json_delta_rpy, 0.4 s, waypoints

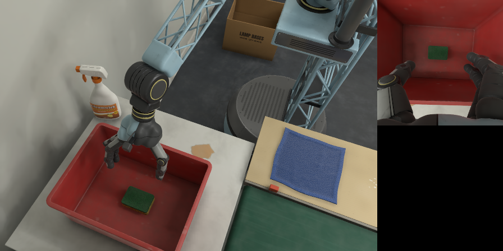R 422 900 193, 1 39 -92, 100 0 1, 120, tips 0 -73 176, 30 70 178, 0 70 178, -30 121 160. Camera 163 1218 1014, 17 -52 -84, -93 -37 3

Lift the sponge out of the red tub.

{"arm": {"position": {"x": 2.9, "y": 36.7, "z": -73.6}, "rotation": {"roll": 1.1, "pitch": 0.3, "yaw": -0.5}, "grip": 0.78, "thumb": {"thumb_x": 0.0, "thumb_y": 1.0, "thumb_z": 0.0}, "index": {"index_x": 0.0, "index_y": 0.2, "index_z": -0.5}, "middle": {"middle_x": 0.0, "middle_y": 0.2, "middle_z": -0.5}, "ring": {"ring_x": 0.0, "ring_y": 4.0, "ring_z": -4.0}}}
